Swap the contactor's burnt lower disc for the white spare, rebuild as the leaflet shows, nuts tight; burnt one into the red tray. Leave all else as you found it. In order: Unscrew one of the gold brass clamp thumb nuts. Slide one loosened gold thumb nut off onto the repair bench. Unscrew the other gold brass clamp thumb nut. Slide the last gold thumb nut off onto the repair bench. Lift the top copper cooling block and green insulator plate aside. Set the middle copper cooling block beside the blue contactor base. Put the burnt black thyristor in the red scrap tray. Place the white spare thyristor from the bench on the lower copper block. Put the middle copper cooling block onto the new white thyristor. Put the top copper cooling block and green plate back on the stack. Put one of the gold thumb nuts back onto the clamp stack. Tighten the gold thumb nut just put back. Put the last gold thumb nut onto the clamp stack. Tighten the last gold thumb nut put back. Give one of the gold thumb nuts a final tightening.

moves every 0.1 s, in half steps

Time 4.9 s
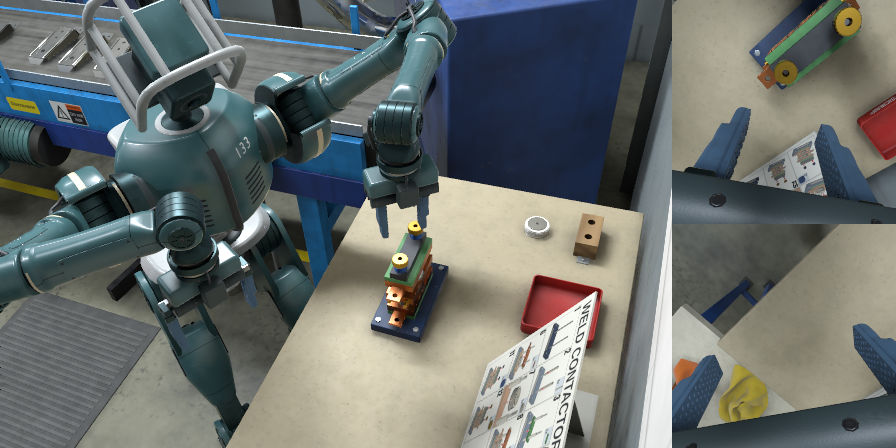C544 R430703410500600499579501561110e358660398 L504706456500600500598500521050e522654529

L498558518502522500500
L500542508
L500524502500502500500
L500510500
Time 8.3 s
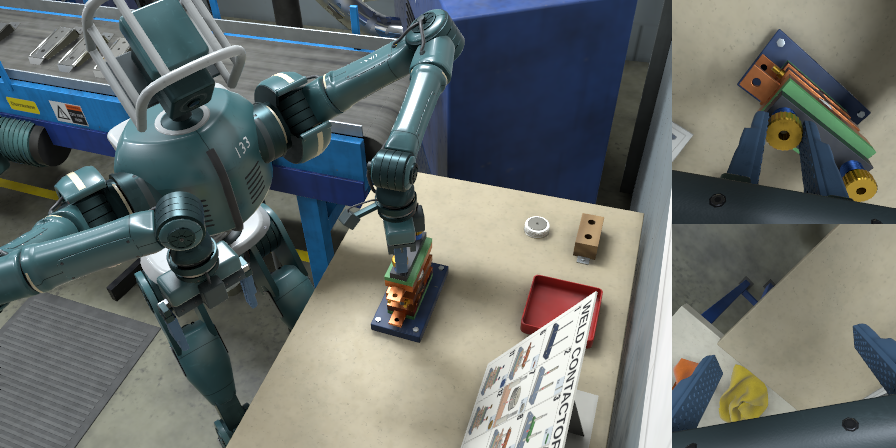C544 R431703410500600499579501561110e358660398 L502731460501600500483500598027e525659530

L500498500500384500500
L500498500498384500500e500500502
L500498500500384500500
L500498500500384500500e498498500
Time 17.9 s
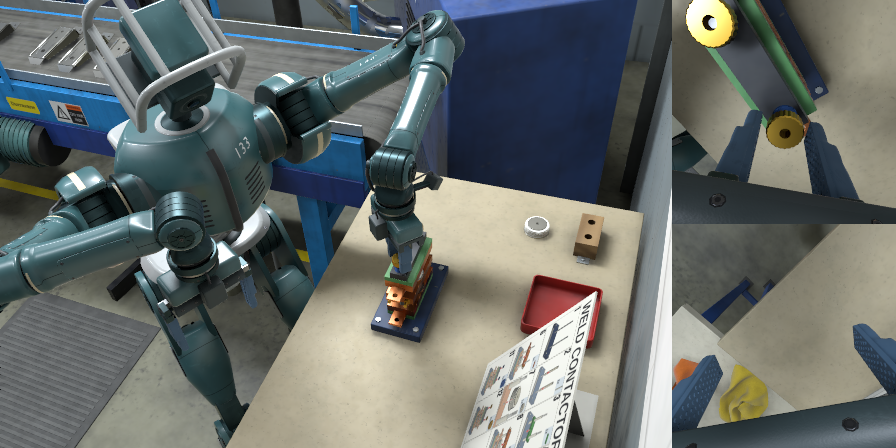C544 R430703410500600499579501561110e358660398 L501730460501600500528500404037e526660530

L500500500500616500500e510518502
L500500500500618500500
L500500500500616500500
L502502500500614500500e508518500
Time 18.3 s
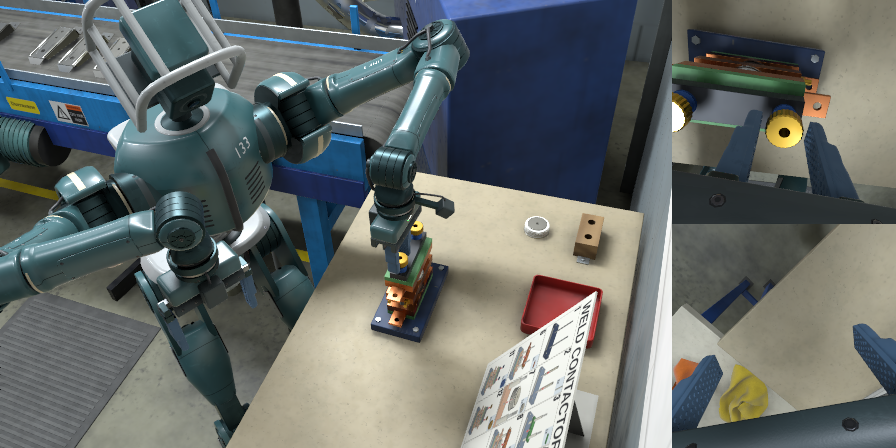C544 R430703410500600499579501561110e358660398 L501730460501600500444500417037e528665530

L502500500500616500500
L500500500500616500500
L500500500500616500500e506514498
L500500500500616500500
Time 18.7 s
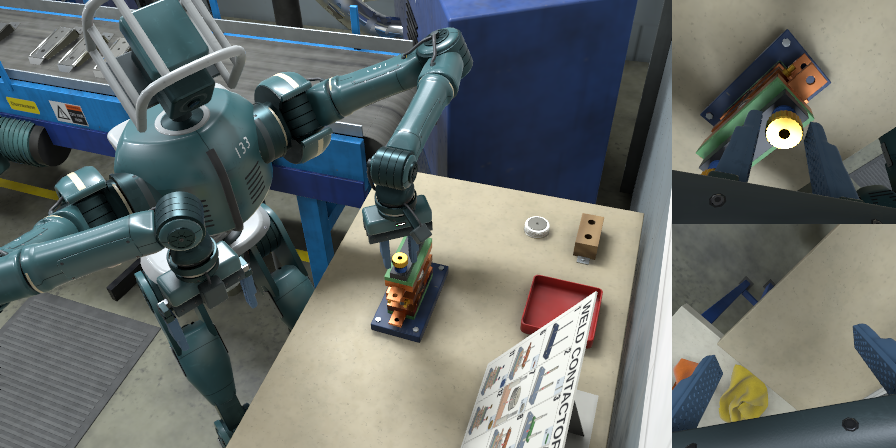C544 R431703410500600499579501561110e358660398 L501730460501600499400500491037e530668530

L500500500500616500500
L500500500500616500500e504514498
L500500500500614500500
L500500500500616498500
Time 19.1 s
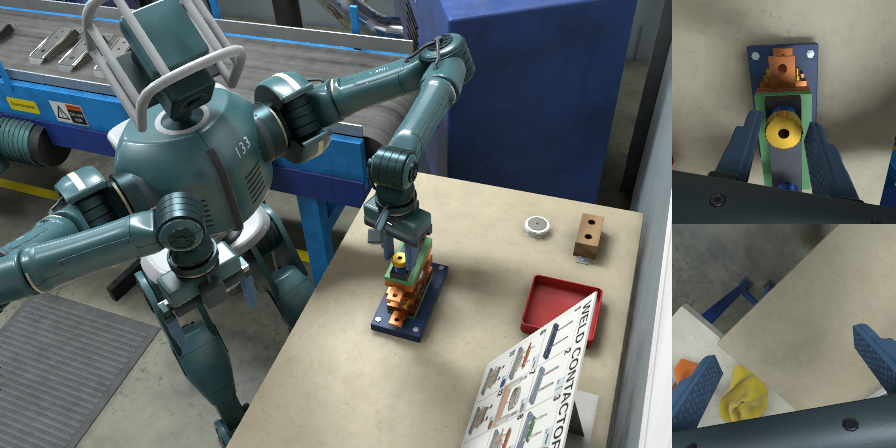C544 R430703410500600499579501561110e358660398 L501730460500600499429501571037e531672530

L500500500500618498500e504510500
L500502500502618500500
L500500500502616500500
L500500500500614500500e502510498
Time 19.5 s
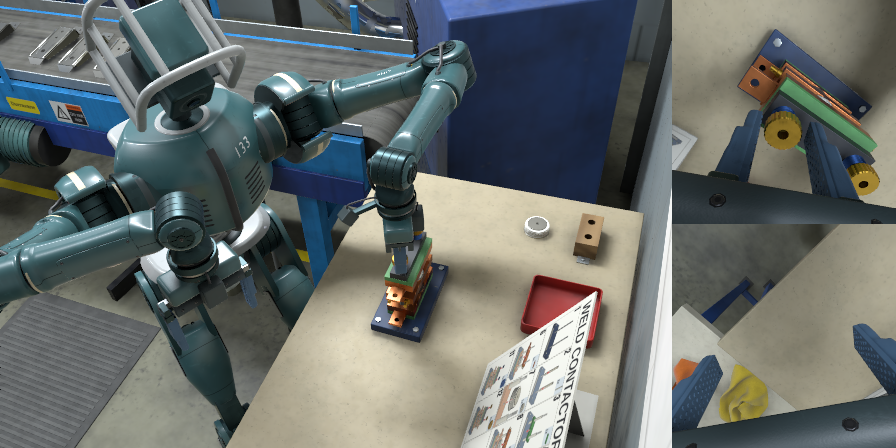C544 R430703410500600499579501561110e358660398 L501730460501600500510500599037e532675529

L500500500500616500500
L500500500502616500500
L500500500502618500500e502510496
L500500500500616500500
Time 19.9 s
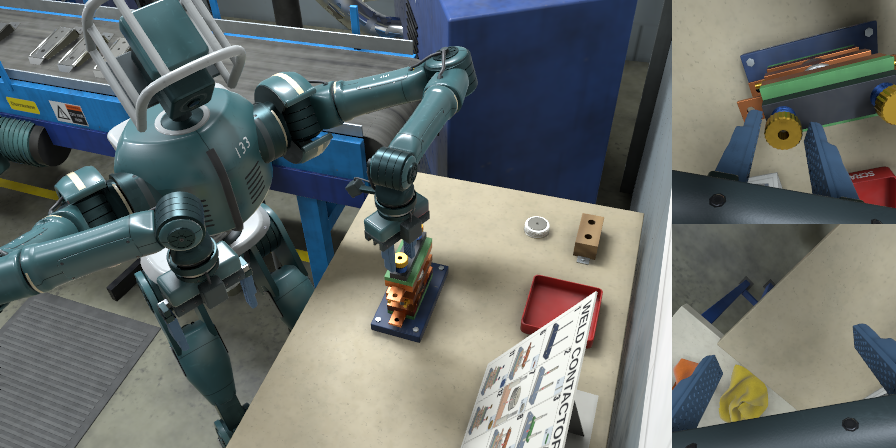C544 R431703410500600499579501561110e358660398 L501730460501600500583499555037e532677529

L500500500500608500463
L500500500500568500500
hold
hold
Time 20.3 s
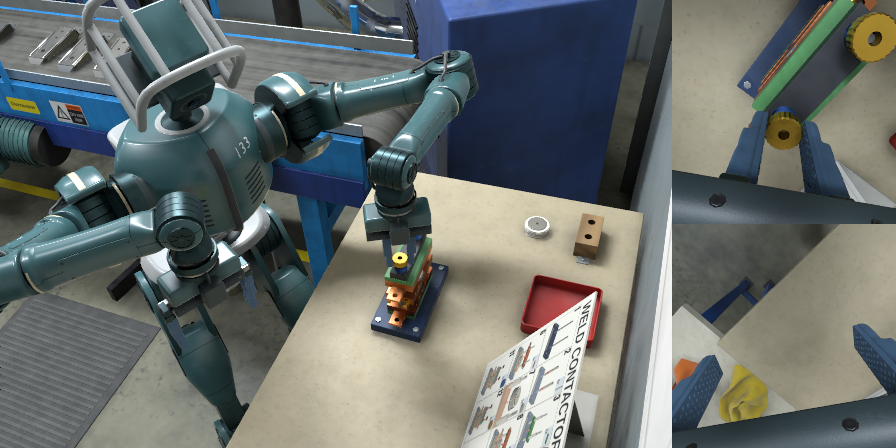C544 R431703410500600499579501561110e358660398 L501730460501600499600499506027e533679528

L500500500500492500500
L500500500500450500500e498490502
L500500500500406500500
L500500500500388500500
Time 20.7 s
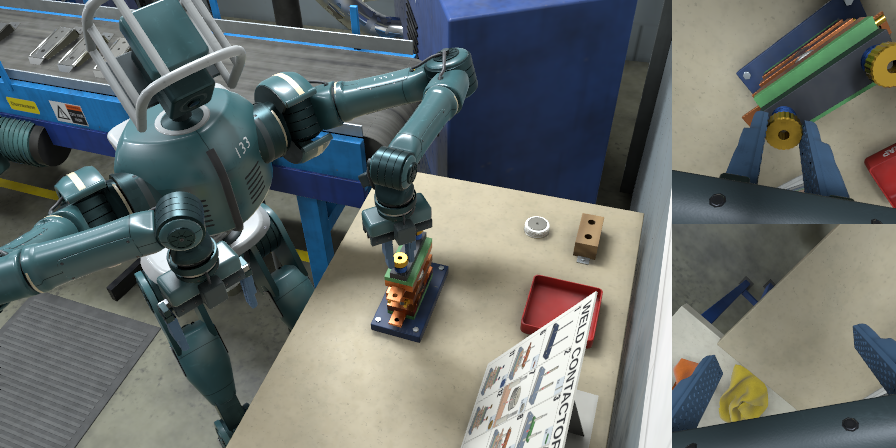C544 R430703410500600499579501561110e358660398 L501730460501600500591499542027e533678529

L500500500500386500500e496484502
L500500500500384500500
L500500500500382500500
L500500500498384500500e496488502
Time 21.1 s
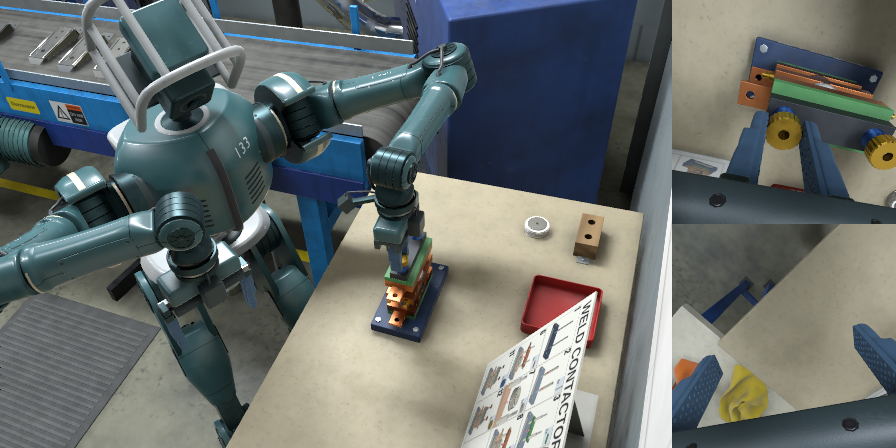C544 R430703410500600499579501561110e358660398 L501730459501600500526500597027e532675529

L500500500498384500500
L500500502500382500500
L500500502500382500500e496484504
L500500502500384500500
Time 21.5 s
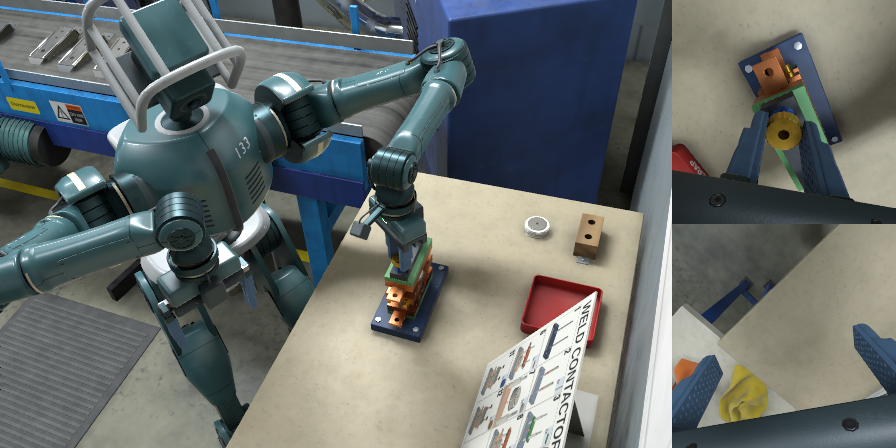C544 R431703410500600499579501561110e358660398 L501729459500600500441500581027e531672529

L500500502500386500500
L500500502500384500500e494484502
L500500502500384498500
L500500502500384500500
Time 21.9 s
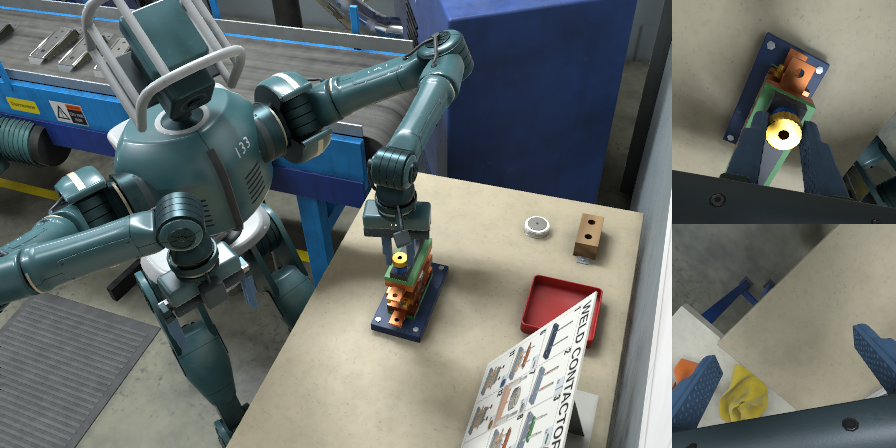C544 R430703410500600499579501561110e358660398 L501729459501600500400501507027e530669529

L500500502500382500500e492482502
L500500502500384500500
L498500502500384500500
L498500502500384500500e492480500
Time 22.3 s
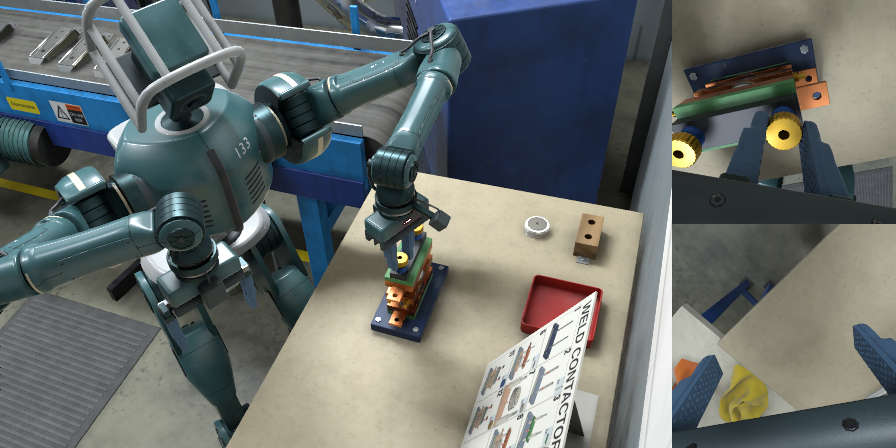C544 R430703410500600499579501561110e358660398 L502729459501600500432500427027e528666530

L498500502500384500500
L498500502500382500500
L498500500500384500500e488478500
L498500500500386500500
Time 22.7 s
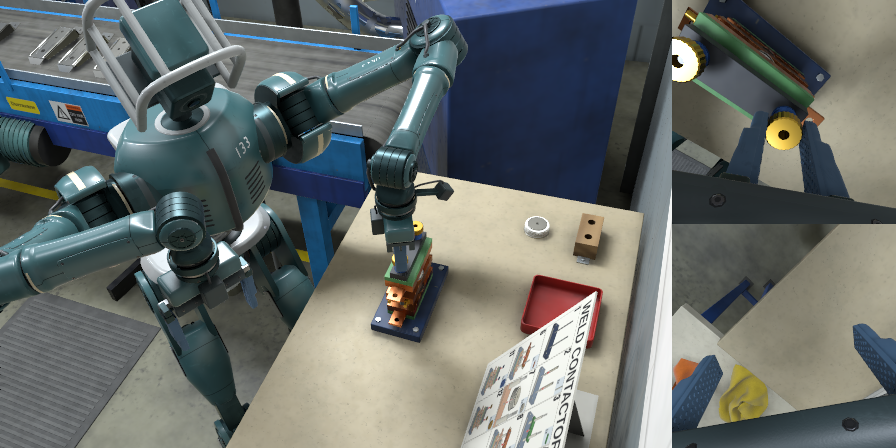C544 R431703410500600499579501561110e358660398 L502729460501600500513500401027e526661530

L498500500500392500500
L498500500500432500500
L498500500498476500500
hold
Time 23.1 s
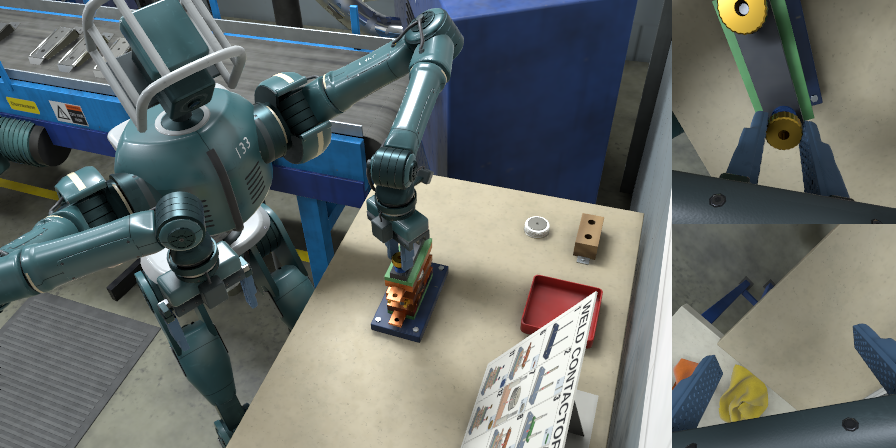C544 R431703410500600499579501561110e358660398 L502729460501600500561499421027e525659530

hold
L498500500500502500510
hold
hold
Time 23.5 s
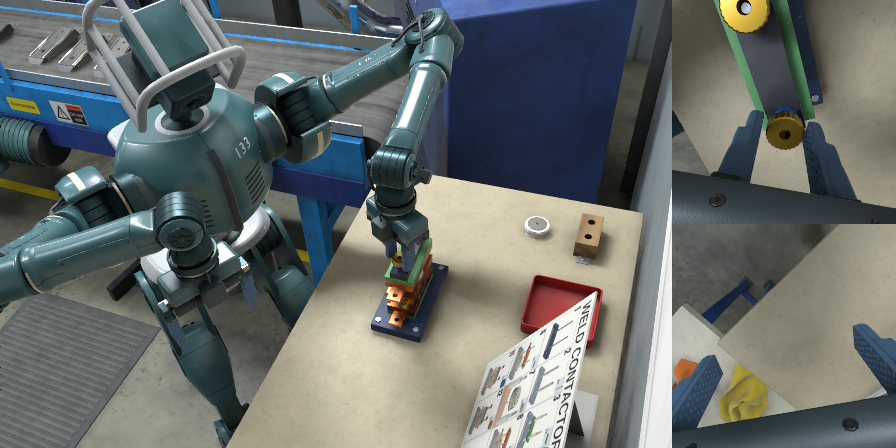C544 R430703410500600499579501561110e358660398 L501729460501600500561500421037e525659530

hold
L500500500500508500500
L500500500500548500500
L500500500500592500500e508514500
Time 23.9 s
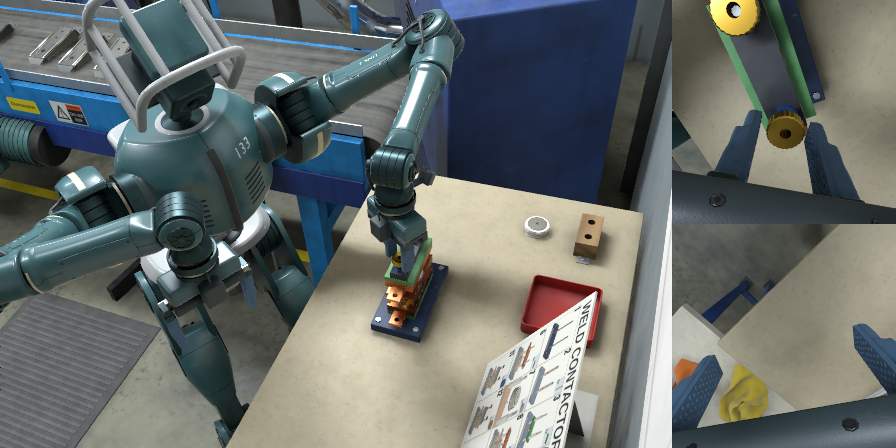C544 R430703410500600499579501561110e358660398 L501729460501600500548499412037e526660530

L500500500500612500500
L500500500500616500500
L502500500500616500500e508518500
L502500500500616500500
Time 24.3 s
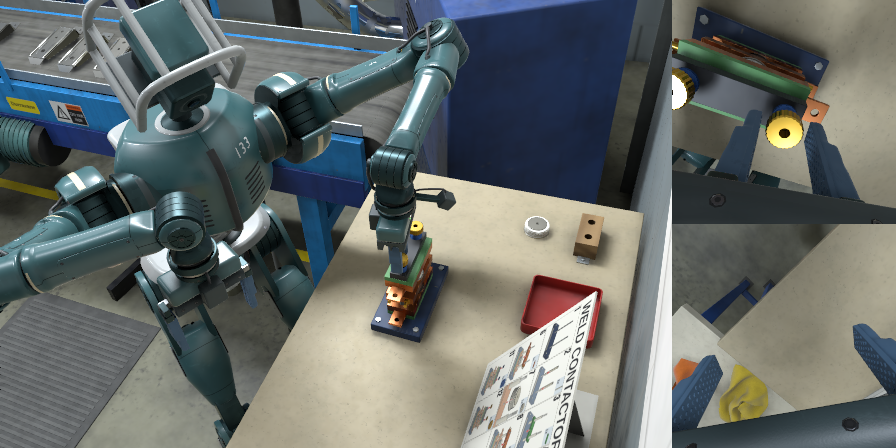C544 R431703410500600499579501561110e358660398 L501729460501600500464500407037e528664530

L500500500500616500500
L500500500500616500500e508516498
L500500500500616500500
L500500500500616500500
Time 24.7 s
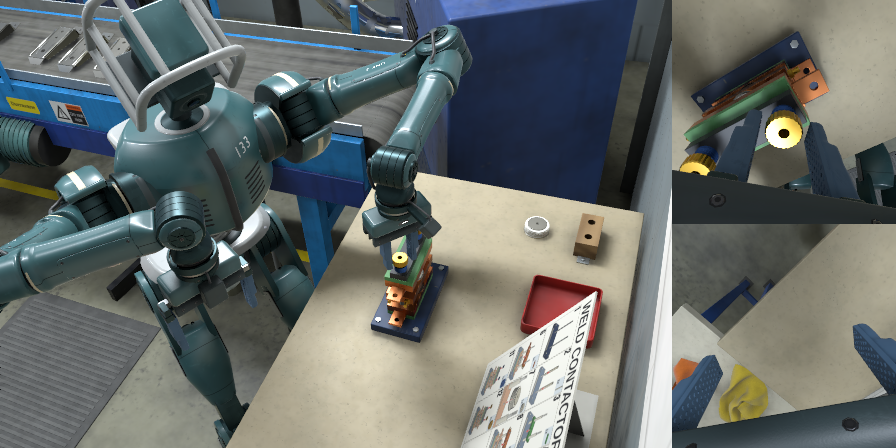C544 R431702410500600499579501561110e358660398 L501729460500600500405500469037e529668530

L500502500500616500500e504514498
L500500500500616500500
L500500500500616500500
L500500500500616500500e504512498
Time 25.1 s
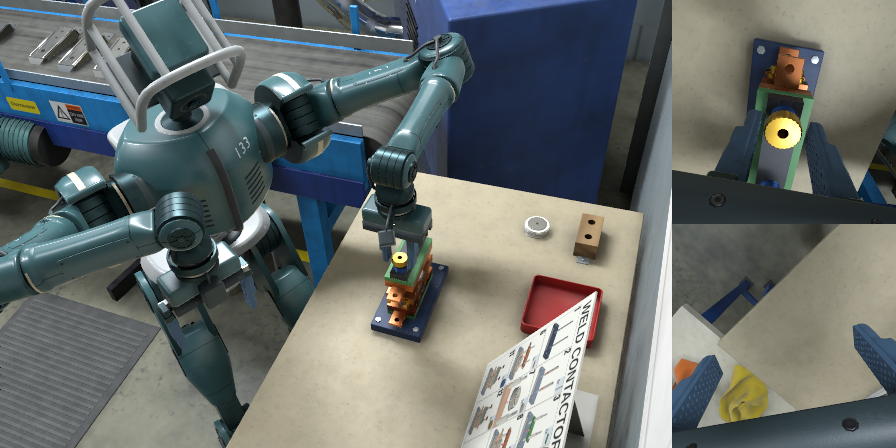C544 R430703410500600499579501561110e358660398 L501729460500600500416501554037e531671529

L500500500500616500500
L500500500500616500500
L500502500500616500500e504512500
L500500500500616500500
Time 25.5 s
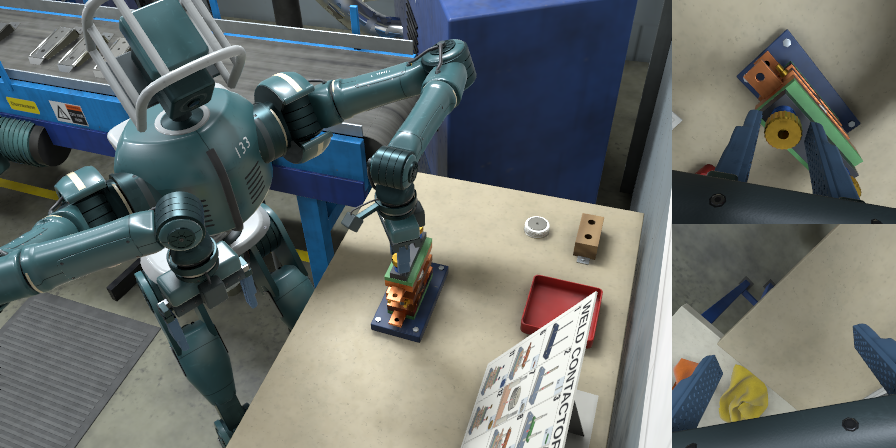C544 R431703410500600499579501561110e358660398 L501729460500600499488501599037e532674529

L500500500500616500500
L500500500500616498500e502510498
L500500500500616498500
L500500500502616500500
